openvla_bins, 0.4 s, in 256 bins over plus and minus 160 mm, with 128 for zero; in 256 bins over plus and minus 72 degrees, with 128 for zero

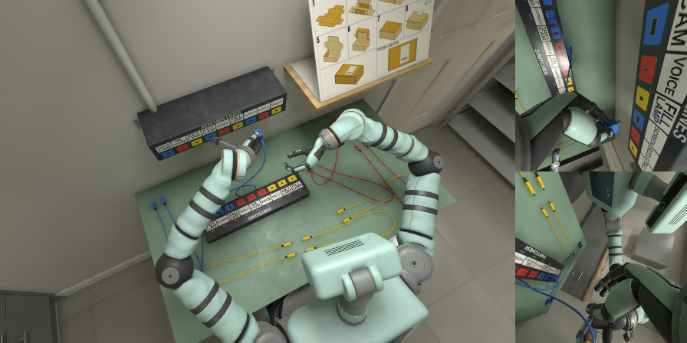R 98 -32 789, -82 6 57, -25 86 -45, 23, tips 13 21 104, 18 57 105, 4 57 105. L -1 -109 805, 40 -79 46, -1 -50 -86, 5, tips 13 -29 104, 17 -47 104, 3 -46 105. Base. Camera 1806, -3 -47 -88

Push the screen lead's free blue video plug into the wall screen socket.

128 128 128 128 128 128 72 128 128 128 128 128 128 128 128 128 125 122 131 128 128 128 0 126 136 136 128 123 132 128 125 130 128 128 128
